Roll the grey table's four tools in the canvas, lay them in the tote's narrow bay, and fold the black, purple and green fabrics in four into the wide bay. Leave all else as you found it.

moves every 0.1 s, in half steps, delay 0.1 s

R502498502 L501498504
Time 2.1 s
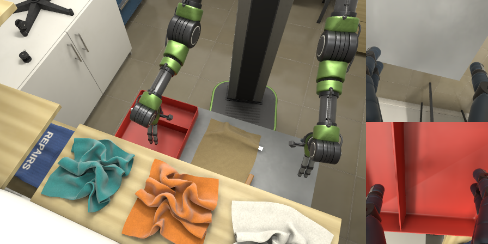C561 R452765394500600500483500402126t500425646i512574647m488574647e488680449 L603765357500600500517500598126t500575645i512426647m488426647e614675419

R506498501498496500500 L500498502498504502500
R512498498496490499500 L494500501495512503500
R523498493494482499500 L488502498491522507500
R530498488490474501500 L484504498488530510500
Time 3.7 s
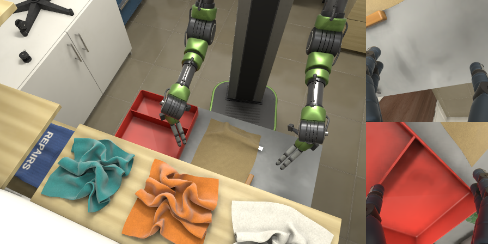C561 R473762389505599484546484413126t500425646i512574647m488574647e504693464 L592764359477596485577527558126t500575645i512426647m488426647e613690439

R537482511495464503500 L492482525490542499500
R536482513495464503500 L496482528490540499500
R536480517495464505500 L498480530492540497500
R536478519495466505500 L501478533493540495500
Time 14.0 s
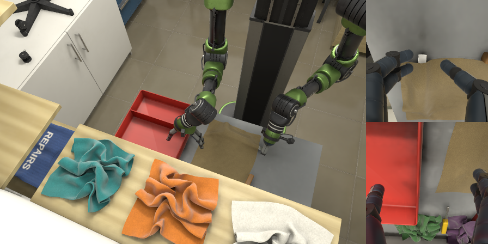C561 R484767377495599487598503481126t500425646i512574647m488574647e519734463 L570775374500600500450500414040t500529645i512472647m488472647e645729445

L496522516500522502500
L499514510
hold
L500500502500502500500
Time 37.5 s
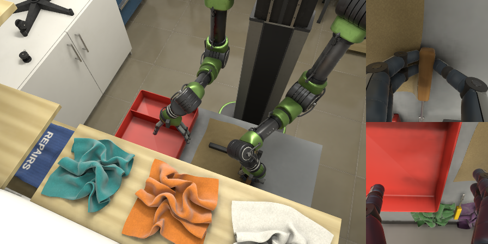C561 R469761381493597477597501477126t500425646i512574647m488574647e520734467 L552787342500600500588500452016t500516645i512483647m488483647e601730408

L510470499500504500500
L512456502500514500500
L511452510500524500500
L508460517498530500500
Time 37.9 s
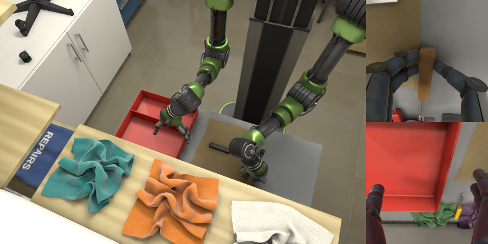C561 R469761381493597477597501477126t500425646i512574647m488574647e520734467 L553782342500600500585500448016t500516645i512483646m488483647e602730408

L503472523498534500500
L500484526500536500500
L496490528500538500500
L496494528500538500500
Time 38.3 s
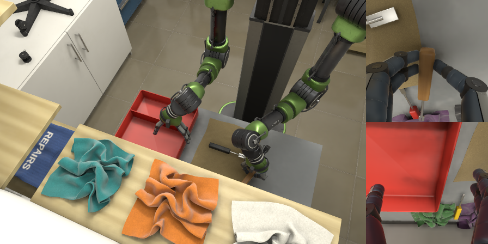C561 R469761381493597477597501477126t500425646i512574647m488574647e520734467 L553778346500600500572500431016t500516645i512483646m488483647e606731412

L494494529500538500500
L496496530500538500500
L496496530500538500500
L496496530500536500500
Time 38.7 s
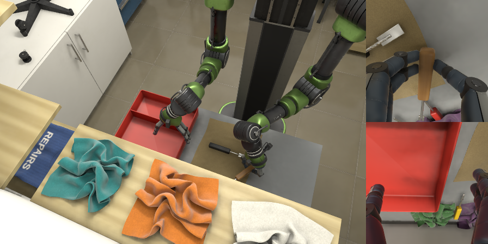C561 R469761381493597477597501477126t500425646i512574647m488574647e520734467 L552777351500600500554500416016t500516645i512483646m488483647e610733417

L494494527500536502500
L494496529500536502500
L494496529500538502500
L496496530500538500500
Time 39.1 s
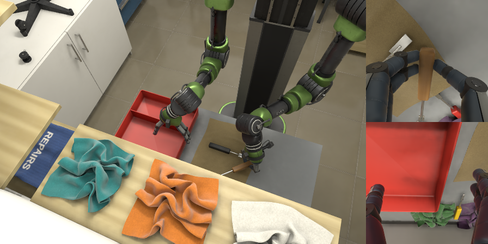C561 R469761381493597477597501477126t500425646i512574647m488574647e520734467 L551776356500600500534500406016t500516645i512483646m488483647e615733421

L496496530500538500500
L495498532500538500500
L493500531500538502500
L495502532500536502500
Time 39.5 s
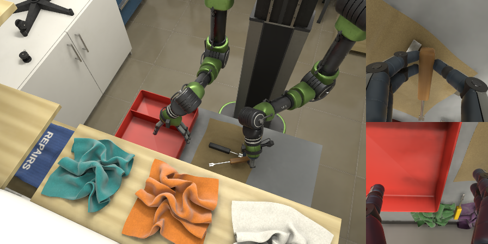C561 R469761381493597477597501477126t500425646i512574647m488574647e520734467 L550776361500600500511500401016t500516645i512483646m488483647e619734424

L493502533500536502500
L495502536500536500500
L492504537500538500500
L494508540500538500500
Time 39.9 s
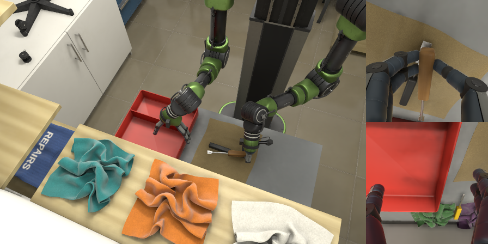C561 R469761381493597477597501477126t500425646i512574647m488574647e520734467 L549776367500600500488500401016t500516645i512483646m488483647e624734427

L494510538500536500500
L495508532500530502500
L495504523500522502500
L498502516
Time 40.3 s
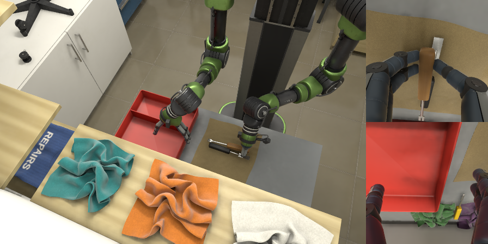C561 R469761381493597477597501477126t500425646i512574647m488574647e520734467 L548778373500600500468500405016t500516645i512483646m488483647e629733429

L501500508502506500500
hold
hold
hold
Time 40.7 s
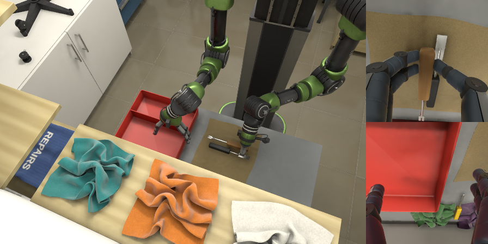C561 R469761381493597477597501477126t500425646i512574647m488574647e520734467 L547778374500600500464500407016t500516645i512483646m488483647e630733430

L500504500
L500510502
L502518502
L502522502
L502524502
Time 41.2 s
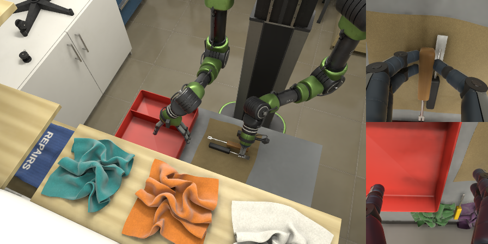C561 R469761381493597477597501477126t500425646i512574647m488574647e520734467 L547780374500600501464500407016t500516645i512483646m488483647e630733430

L502524502
L502520502
L502514502498500500500t500484494i500512496m500514495
L502508502t500495498i500504499m500505499
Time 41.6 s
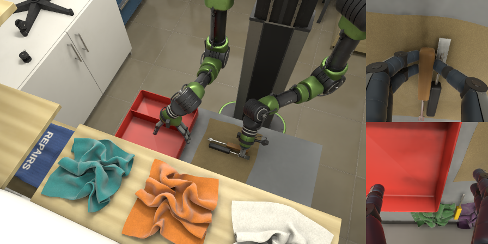C561 R469761381493597477597501477126t500425646i512574647m488574647e520734467 L547784374500600501464500407016t500516645i512483646m488483647e630733430

Lt500501500i500499500m500499500
Lt500502500i500498500m500498500
Lt500503500i500497500m500497500
Lt500504500i500496500m500496500
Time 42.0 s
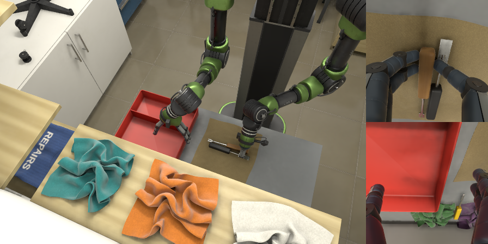C561 R469761381493597477597501477126t500425646i512574647m488574647e520734467 L548786374500600500464500407020t500518645i512481647m488481647e631733430

Lt500505500i500496500m500496499
Li500498500
hold
hold
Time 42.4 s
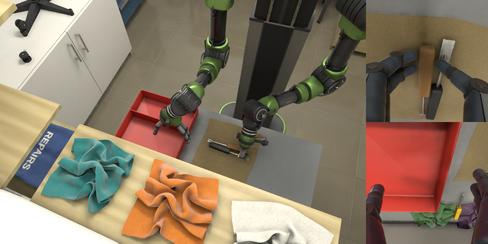C561 R469761381493597477597501477126t500425646i512574647m488574647e520734467 L548786374500600500464500407028t500523645i512477647m488477647e631733430

hold
hold
L500478498500498500500t500506500i500495499m500495500
L497458493500492502500
L491452480497482504500i500495500
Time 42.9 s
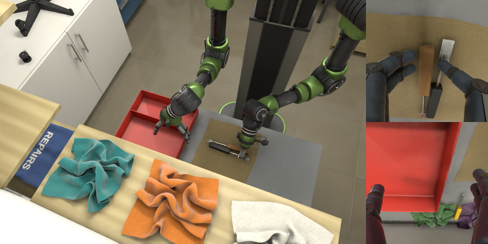C561 R469761381493597477597501477126t500425646i512574647m488574647e520734467 L548784374500600500465500406034t500526645i512475646m488475646e631733430

L486460470495470505500
L484472461493464505500
L482480459493462507500
L480488459493460507500
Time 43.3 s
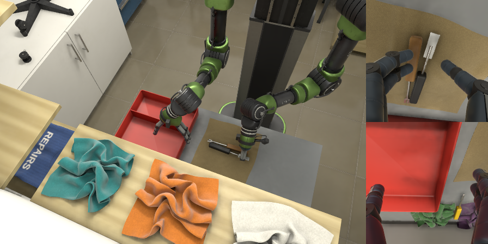C561 R469761381493597477597501477126t500425646i512574647m488574647e520734467 L545777368497600497482496402041t500529645i512472647m488472646e626734428

L480490459493460507500
L480494459493460507500
L480494459493462509500
L480494459491462509500
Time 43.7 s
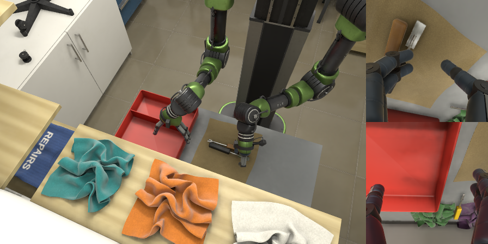C561 R469761381493597477597501477126t500425646i512574647m488574647e520734467 L541776361494599492507492401041t500529645i512472647m488472646e619734424

L482494459491462507500
L482494457493462507500
L480494457493462507500
L478496454493462509500
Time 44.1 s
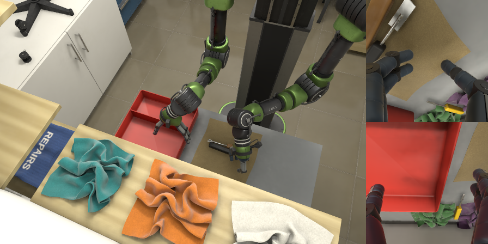C561 R469761381493597477597501477126t500425646i512574647m488574647e520734467 L537775353491599486530489405041t500529645i512472647m488472646e612733420

L478498454493462509500
L479500452493460509500
L479500452494462511500
L477502452494462511500
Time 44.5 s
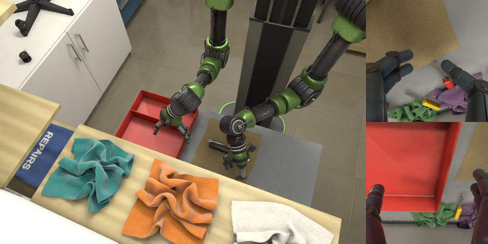C561 R469761381493597477597501477126t500425646i512574647m488574647e520734467 L533775344490597479552487416041t500529645i512472647m488472646e604731415

L477504450494462511500
L476508446494462513500
L476510446496462514500
L474512444496464516500
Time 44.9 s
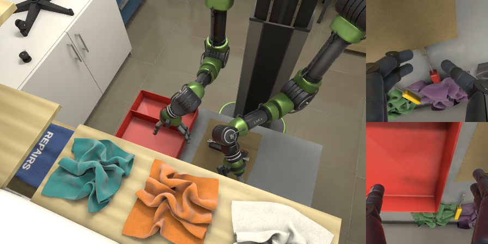C561 R469761381493597477597501477126t500425646i512574647m488574647e520734467 L528776335488596474571490431041t500529645i512472647m488472646e596728409

L472512443496464516500
L472514443496462516500
L474512446496464516500
L480510455496470514500
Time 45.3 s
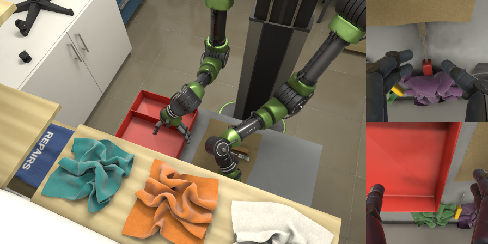C561 R469761381493597477597501477126t500425646i512574647m488574647e520734467 L522779324486594469586496449041t500529645i512472647m488472646e587723401

L485506465497478510500
hold
L499500494500494502500
L502498500
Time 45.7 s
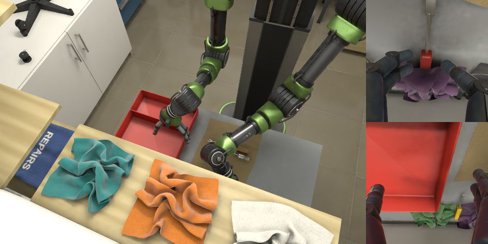C561 R469761381493597477597501477126t500425646i512574647m488574647e520734467 L520780319485593465592500460041t500529645i512472647m488472646e581719396

hold
hold
L500504498
L497510492502500500500
L494518485504498499500
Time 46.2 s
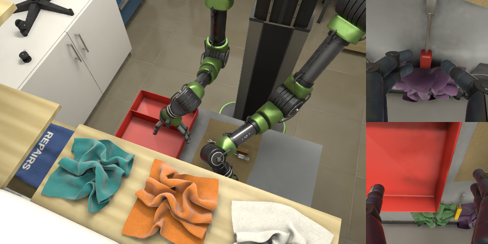C561 R469761381493597477597501477126t500425646i512574647m488574647e520734467 L520780318486593465592500461041t500529645i512472647m488472646e581719395

L491524480
L491526478504496499500
L491526480
L494520483
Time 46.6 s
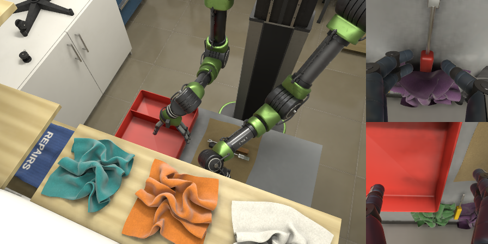C561 R469761381493597477597501477126t500425646i512574647m488574647e520734467 L518784315487594467593500462041t500529645i512472647m488472646e576714391

L496514487
L499506494500500500500
L500502498
hold
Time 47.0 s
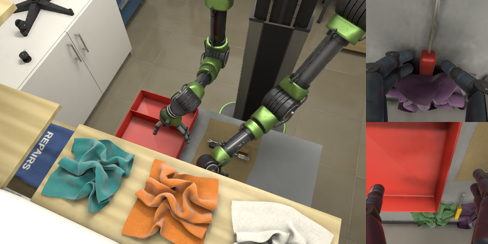C561 R469761381493597477597501477126t500425646i512574647m488574647e520734467 L517787312487594468593500463041t500529645i512472647m488472646e573710388

Lt500497500i500504500m500504500
Lt500496500i500505500m500505500
Lt500496500
Lt500496500i500505500m500505500
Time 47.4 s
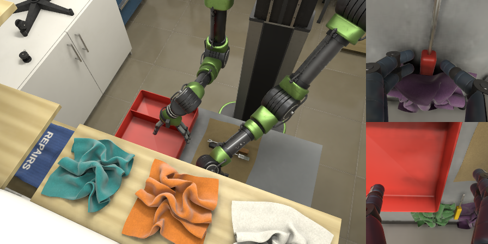C561 R469761381493597477597501477126t500425646i512574647m488574647e520734467 L516788312487594468593500463036t500527645i512474646m488474646e573710387

Lt500496500i500504500m500505500
Lt500496500i500504500m500505500
Lt500496500i500505500m500505500
Lt500496500m500505500
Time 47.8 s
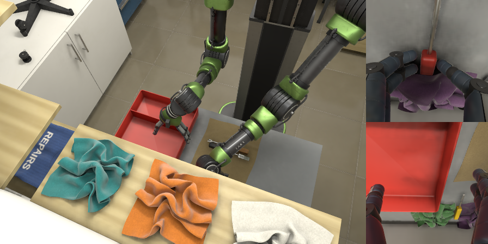C561 R469761381493597477597501477126t500425646i512574647m488574647e520734467 L516788312487594468593500463027t500523645i512477646m488480646e573710387

Lt500496500i500504500m500505500
Lt500496500i500504500m500505500
Lt500501500i500504500m500500499
Li500504500m500500499
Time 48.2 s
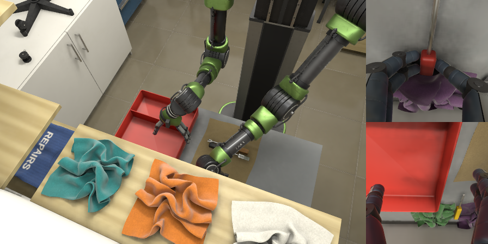C561 R469761381493597477597501477126t500425646i512574647m488574647e520734467 L516788312487594468593500463020t500520645i512481646m488483647e573710387

Li500505500
hold
Li500502500
Lt500492498i500505498m500505499
Lt500484494i500511495m500511496
Lt500478491i500516493m500516494
hold
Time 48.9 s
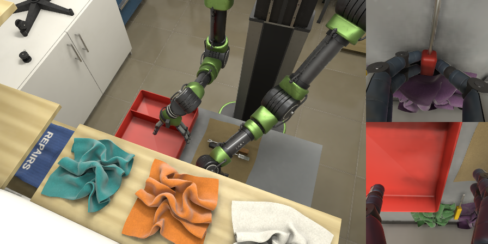C561 R469761381493597477597501477126t500425646i512574647m488574647e520734467 L516788312487594468593500463018t500519645i512485646m488484646e573710387

Lt500486494i500511496m500511496
Lt500485494i500512496m500512496
Lt500487495i500511496m500510496
Lt500486495i500512496m500511496
Lt500484493i500513495m500513495
Lt500481492i500516494m500515494
L501498496
L498498490
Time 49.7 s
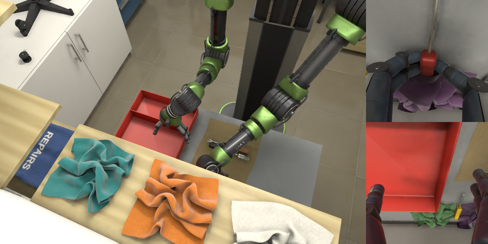C561 R469761381493597477597501477126t500425646i512574647m488574647e520734467 L516788312487594468593500463016t500518644i512485646m488484646e573710387

L493498479
L492496475t500487495i500511496m500511496
L493496477
L496496483m500510496
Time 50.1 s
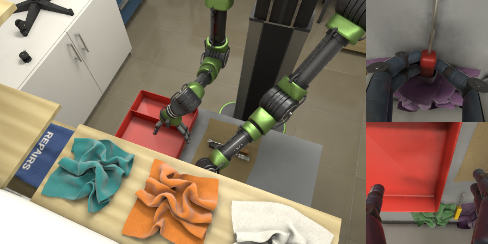C561 R469761381493597477597501477126t500425646i512574647m488574647e520734467 L515788309487594468593500463017t500518644i512485646m488484646e570706384

L499496490
hold
hold
hold
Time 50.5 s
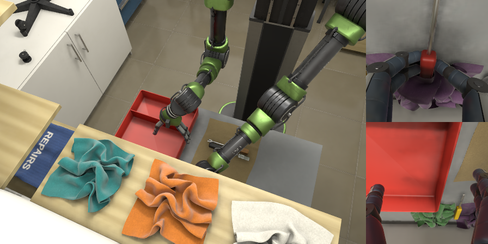C561 R469761381493597477597501477126t500425646i512574647m488574647e520734467 L514787307488594468593500463017t500518644i512485646m488484646e567702382

hold
hold
L502496502
L504496503
L504496503
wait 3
L505496509
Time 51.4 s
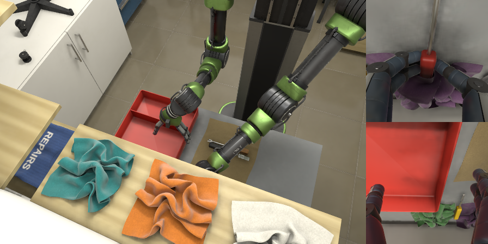C561 R469761381493597477597501477126t500425646i512574647m488574647e520734467 L514787307488594468593500463017t500518644i512485646m488484646e568703382

L509492520
L515490533
L520488541
L521488548
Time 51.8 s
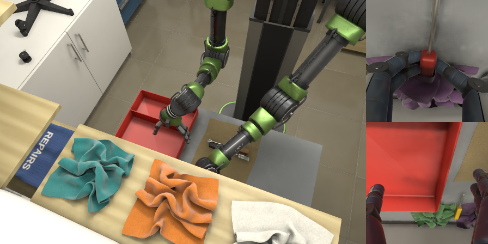C561 R469761381493597477597501477126t500425646i512574647m488574647e520734467 L516786310488594468593500463017t500518644i512485646m488484646e571707385

L521490548
L519490547t500485494i500513495m500512495
L519490547t500483493i500514495m500514495
L519490547t500481492i500516494m500515494
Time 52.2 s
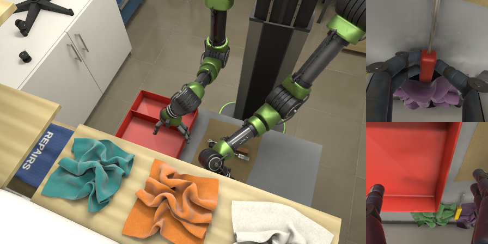C561 R469761381493597477597501477126t500425646i512574647m488574647e520734467 L519784319487594468593500463017t500518644i512485646m488484646e578716393

L520490545
L516492539
L512492530
L508496517
